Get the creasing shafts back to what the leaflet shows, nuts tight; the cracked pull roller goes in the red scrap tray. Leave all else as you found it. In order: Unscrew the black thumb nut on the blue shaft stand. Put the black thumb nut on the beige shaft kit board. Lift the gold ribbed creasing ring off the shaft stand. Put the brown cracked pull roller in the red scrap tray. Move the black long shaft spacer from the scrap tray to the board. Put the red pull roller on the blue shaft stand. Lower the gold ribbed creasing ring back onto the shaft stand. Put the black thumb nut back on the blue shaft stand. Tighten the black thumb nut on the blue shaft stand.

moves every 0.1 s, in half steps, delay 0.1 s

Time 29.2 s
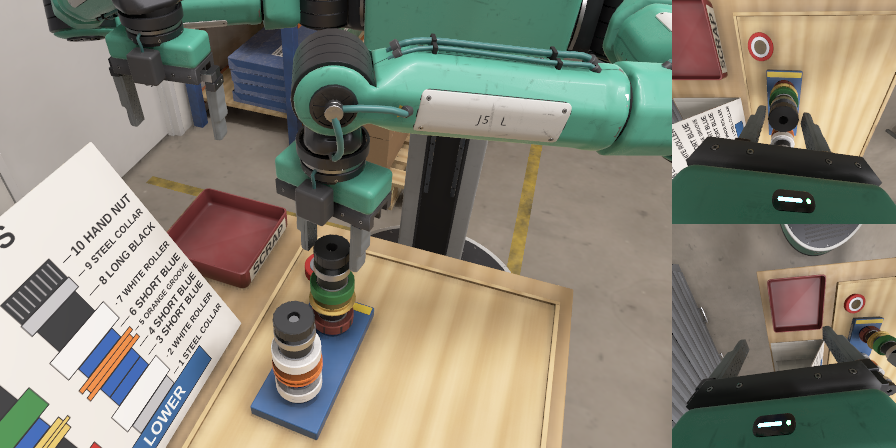C543 R452600403501600501596500473110e402585470 L502611357499600500572501431053e595569364

L503498500500612500500e494510500
L501498501499610501500
L503498503499610501500
L503498503500612500500e494512500
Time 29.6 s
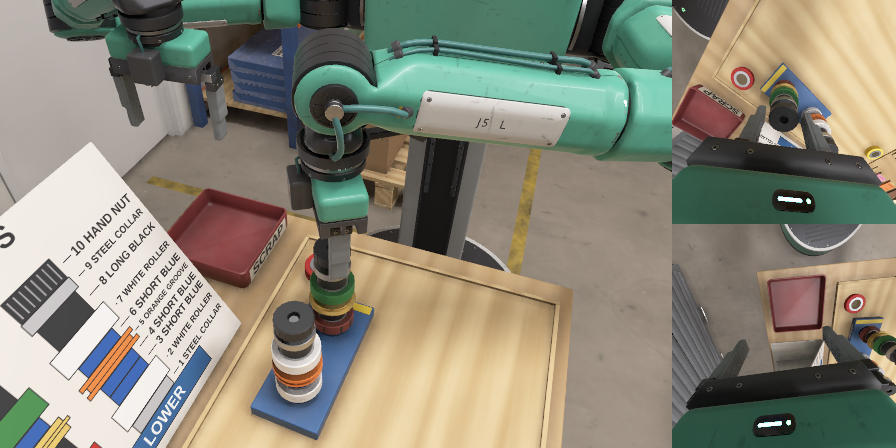C543 R452600403501600501596500473110e402585470 L502611357499600500497500400053e594571364

L503498500500610500500
L501498501500610500500e496506501
L503498503499610501500
L503498503499612501500
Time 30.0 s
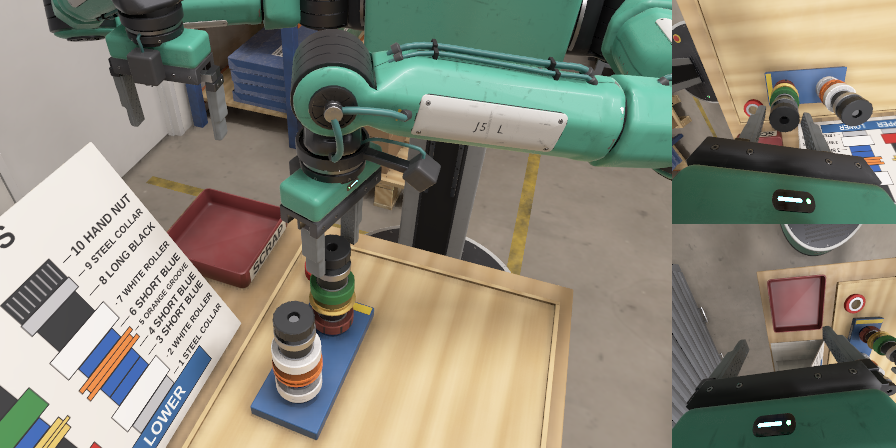C543 R452600403501600501596500473110e402585470 L502611358499600500424500435053e594573364

L503498500500610500500e496504501
L503498500500610500500
L503498503499608501500
L503498503499600501500
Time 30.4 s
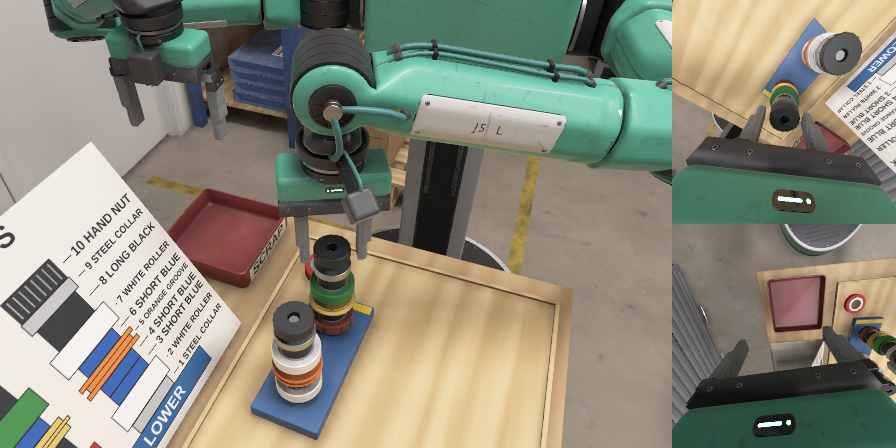C543 R452600403501600501596500473110e402585470 L502611358500600500401500513053e594574364

L503498500500584500500e496502501
L503498500500550500500
L503498503500512500477
L503498503500468500500
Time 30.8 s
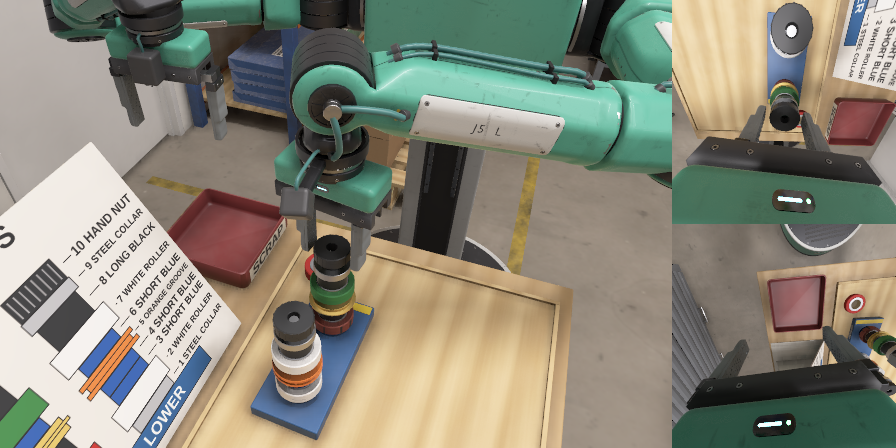C543 R452600403501600501596500473110e402585470 L502611357500600500413500549049e594574364

L501498501500430500500
L503498500500406500500e499494501
L503498500500394500500
L506498500500390500500
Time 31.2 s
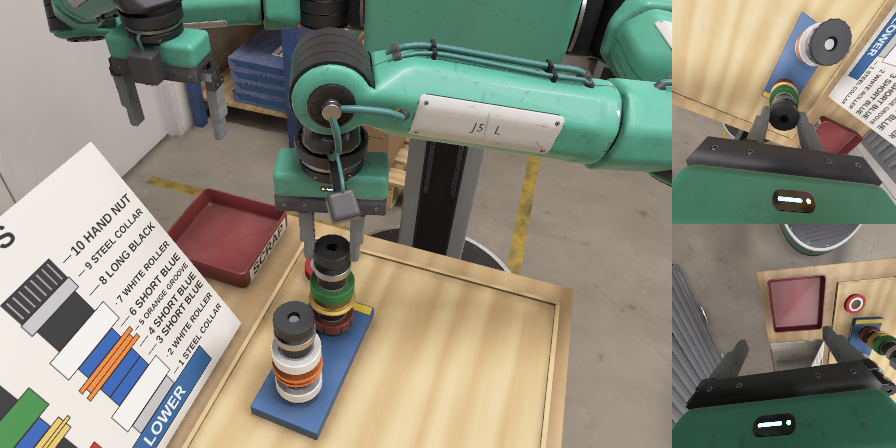C543 R452600403501600501596500473110e402585470 L501611358500600500401500487040e594574364

L506498500500390500500
L506498500500388500500e499490501
L506498500500388500500
L506498500500390500500
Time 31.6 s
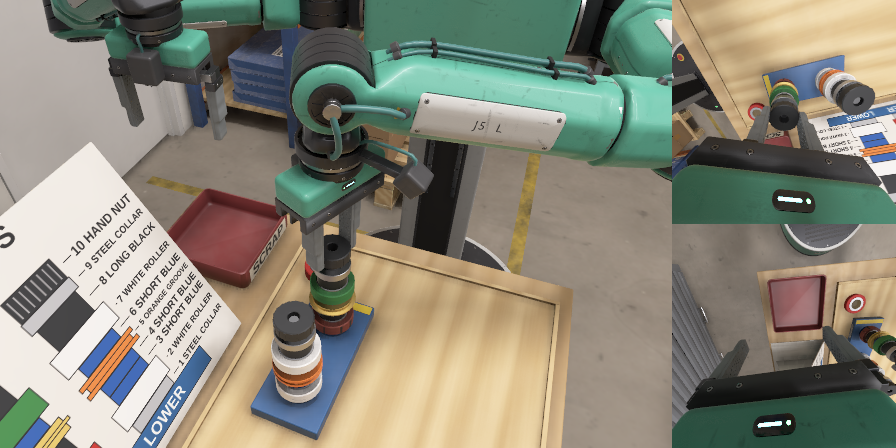C543 R451600403501600501596500473110e402585470 L501611358499600500443500418040e594572364

L507498502501388499500e499492501
L507498502501388499500
L507498502501388499500
L507498502501390499500e497490503
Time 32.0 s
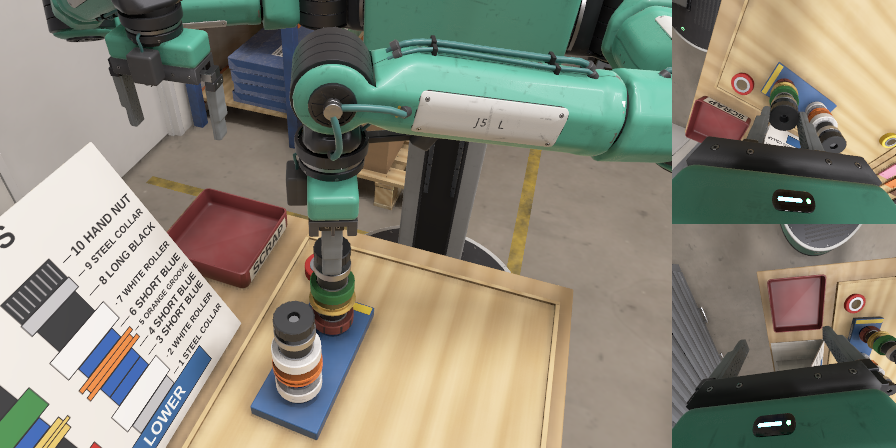C543 R451600403501600501596500473110e402585470 L501611357499600500523500403040e594571364

L507498502501390499500
L507498504501388499500
L507498504501388499500
L507498504501388499500e497490503
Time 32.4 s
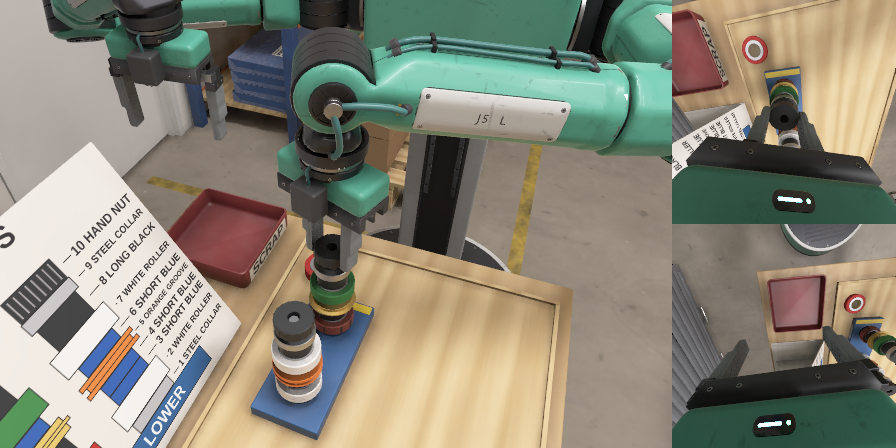C543 R451600403501600501596500473110e402585470 L501611357499600499588500452040e595569364

L507498504503390500500e497486503
L507498504503390500500e497488503
L504498504503388500500e497492503
L504498504503388500500
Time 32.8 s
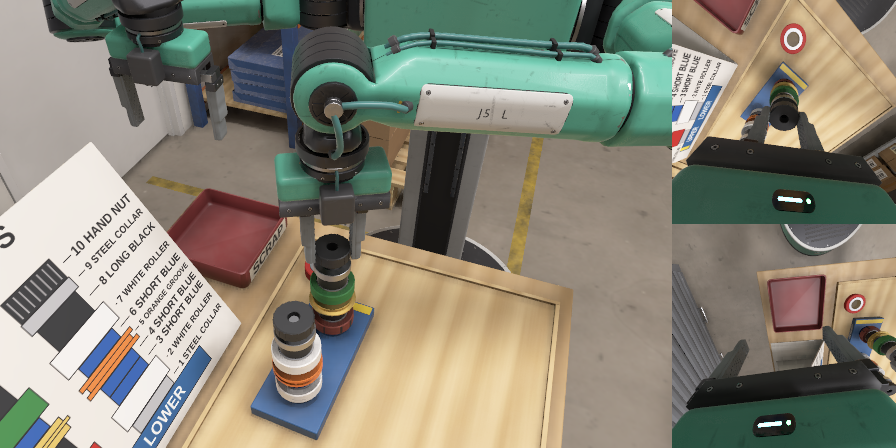C543 R452600403501600501596500473110e402585470 L501611357500600499594501533040e595565365

L504498504503392500500
L503498503501402499500e498490504
L503498503500416500500
L503496503500450500500
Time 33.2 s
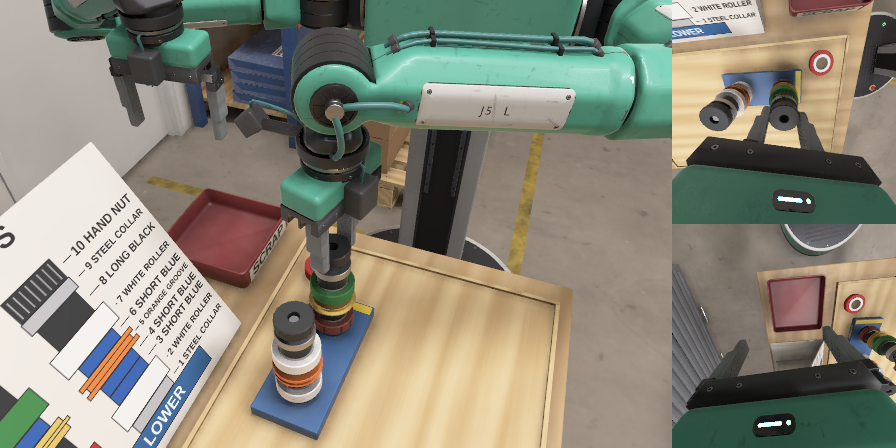C543 R452600403501600501596500473110e402585470 L502611357500600500547500588040e595563366

L503494503
L503494503500498500500
L503494503
hold
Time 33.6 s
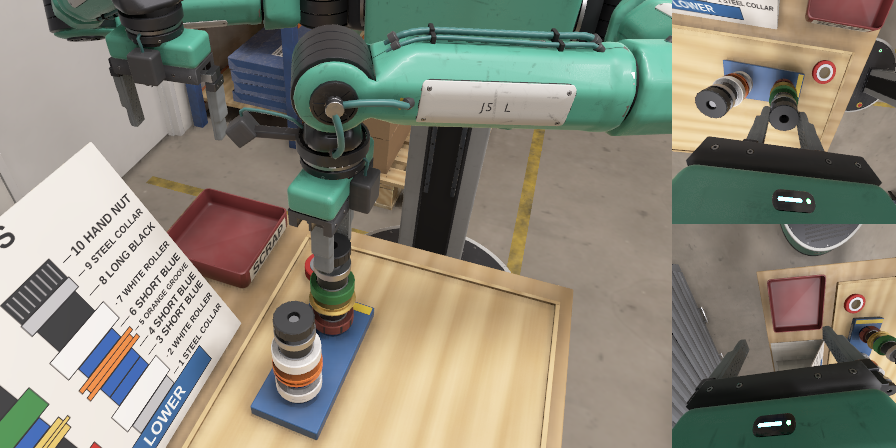C543 R452600403501600501596500473110e402585470 L502610357500600500541500591040e595562366

hold
hold
L503488503
L506478500
L516478493
